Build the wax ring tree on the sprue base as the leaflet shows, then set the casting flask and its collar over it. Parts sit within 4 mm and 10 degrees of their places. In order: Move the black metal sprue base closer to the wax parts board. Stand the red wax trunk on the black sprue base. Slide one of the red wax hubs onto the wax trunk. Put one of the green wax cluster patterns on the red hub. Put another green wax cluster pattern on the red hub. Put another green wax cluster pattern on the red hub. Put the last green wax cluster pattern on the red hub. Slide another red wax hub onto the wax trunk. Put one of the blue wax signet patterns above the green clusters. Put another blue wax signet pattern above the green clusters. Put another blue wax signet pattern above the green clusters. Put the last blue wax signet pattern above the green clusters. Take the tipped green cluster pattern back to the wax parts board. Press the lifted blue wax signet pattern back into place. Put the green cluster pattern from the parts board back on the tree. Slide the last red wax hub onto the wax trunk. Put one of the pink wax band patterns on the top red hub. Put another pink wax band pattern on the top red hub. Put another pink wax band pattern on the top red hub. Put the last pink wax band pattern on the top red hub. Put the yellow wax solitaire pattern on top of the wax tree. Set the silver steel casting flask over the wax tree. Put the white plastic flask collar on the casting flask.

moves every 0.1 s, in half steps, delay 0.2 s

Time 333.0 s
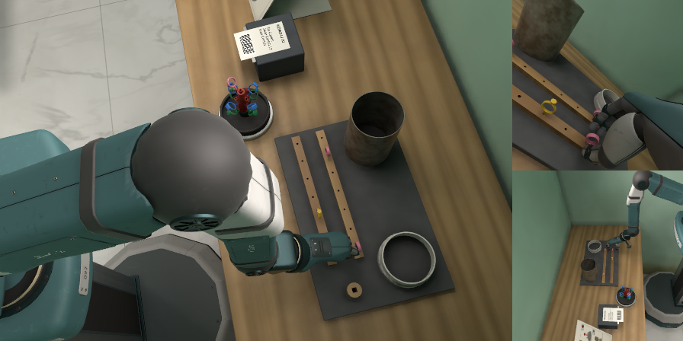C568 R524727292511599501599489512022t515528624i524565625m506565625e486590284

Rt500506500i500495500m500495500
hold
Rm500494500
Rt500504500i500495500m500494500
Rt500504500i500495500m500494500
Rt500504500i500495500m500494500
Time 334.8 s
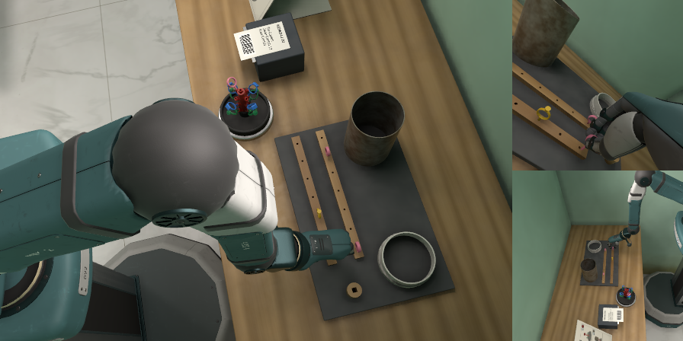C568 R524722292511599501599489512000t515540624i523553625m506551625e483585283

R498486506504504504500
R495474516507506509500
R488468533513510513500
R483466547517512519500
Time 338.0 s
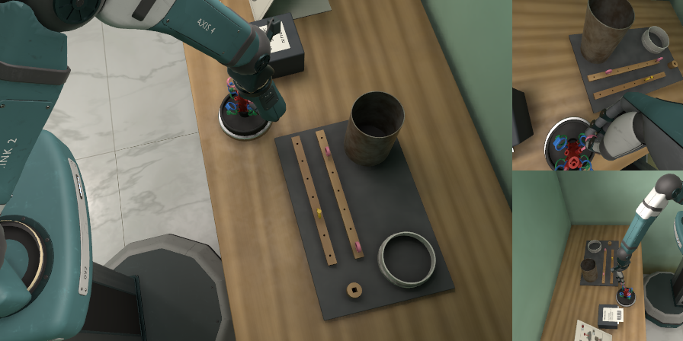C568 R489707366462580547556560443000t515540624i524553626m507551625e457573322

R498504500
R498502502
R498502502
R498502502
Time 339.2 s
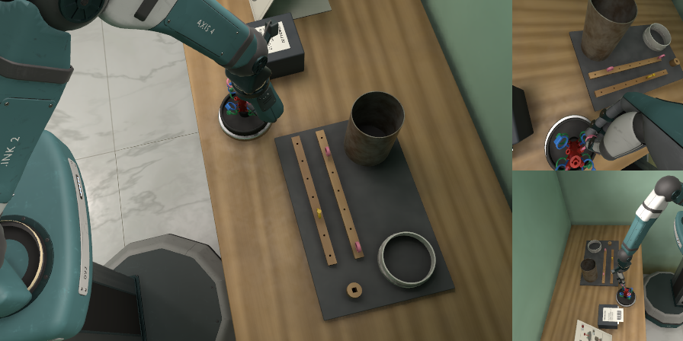C568 R488708366462580547557560444000t515540624i524553626m507551625e457574323

R498504504500496500500
R498504504
hold
hold
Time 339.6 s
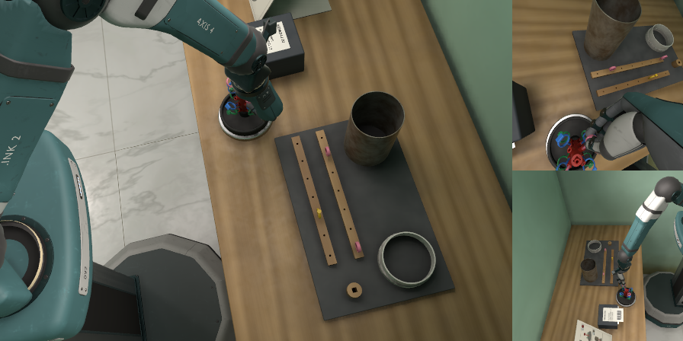C568 R487709367460580545558560445000t515541624i524553625m506551625e456574324

hold
hold
hold
Rt501497500i499501501m499503500
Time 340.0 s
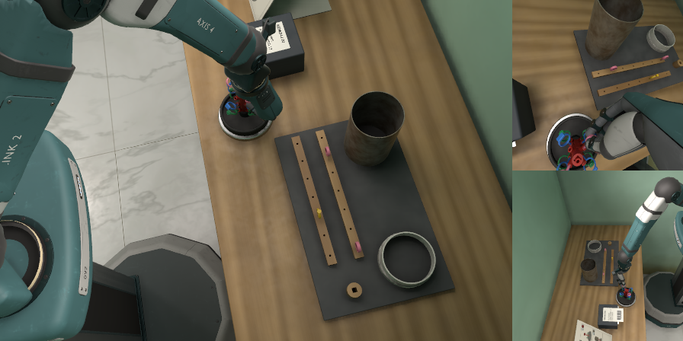C568 R487709368460580546558560445000t515541624i524553625m506551625e456574324

Rt502498499i499502501
hold
Rt502497499i499501500
Rt500494500
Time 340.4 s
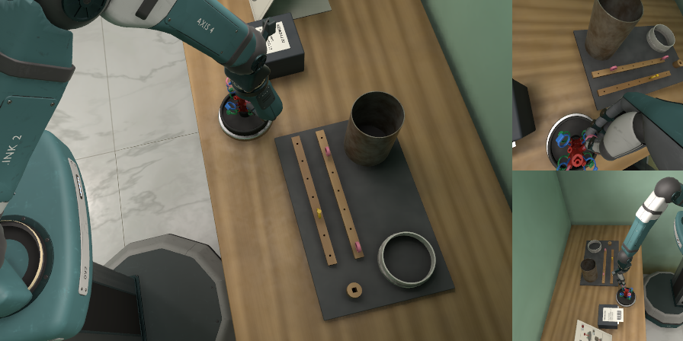C568 R487709368460580546558560445000t517539623i523555626m505554625e456574324

Rt498492501i499499499
Rt497491501
Ri499499500
Rt498496501
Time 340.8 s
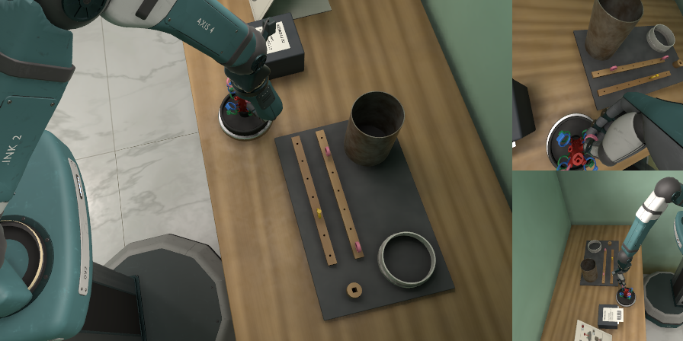C568 R487709368460580546558560445007t516532624i522554625m505554625e456574324

hold
hold
hold
hold
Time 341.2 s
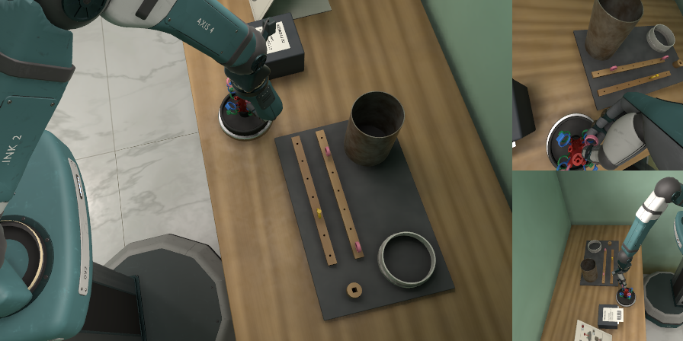C568 R487709368460580546558560445011t514528625i521554626m505554625e456574324

R502498496
hold
R504496494500502500500
R507494492
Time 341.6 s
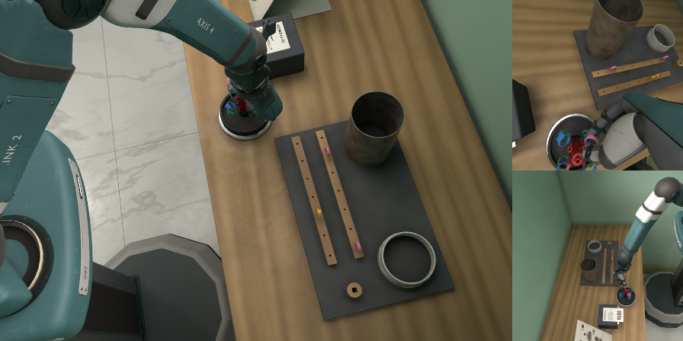C568 R487709367460580546558560445011t514528625i521554626m505554625e457574324

R509490489500504500500
R511484487500504500500
R513478483500506500500
R516476477
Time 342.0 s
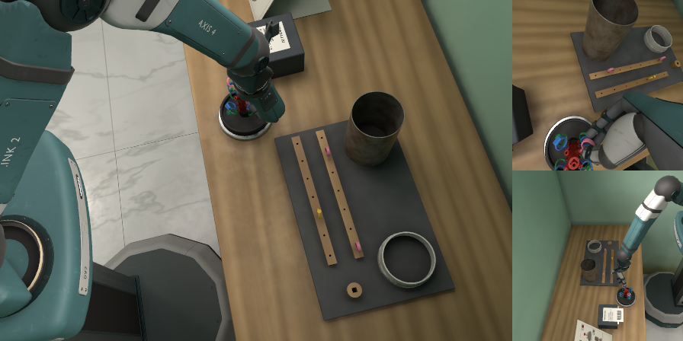C568 R489707366461580546557560444011t514528625i521554626m505554625e457573322

R523478466502498498500
R529482454505490492500
R535492438507480488500
R539498429505474482500
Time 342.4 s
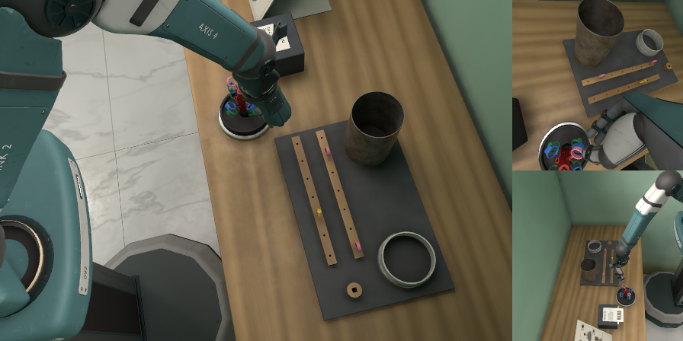C568 R493702360463580547558560445011t514528625i521554626m505554625e458569316

R544506425505472480500
R546510423502472478500
R548514421500472478500
R548514419498472478500i500501500
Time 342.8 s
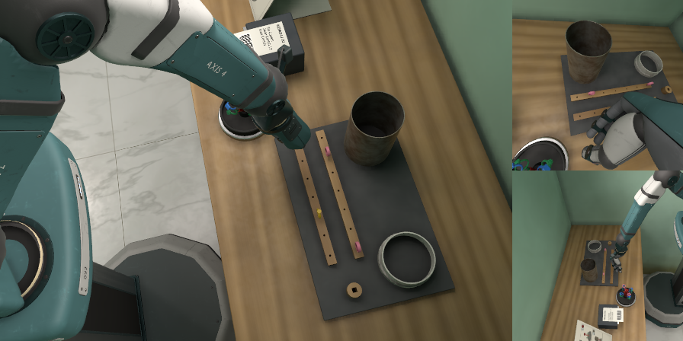C568 R502703345465583544575553460011t514528625i521554626m505554625e462567307

R550516421496472476500
R550518421494474475500
R550520423490476477500i500500499
R549518427490476475500i500499500
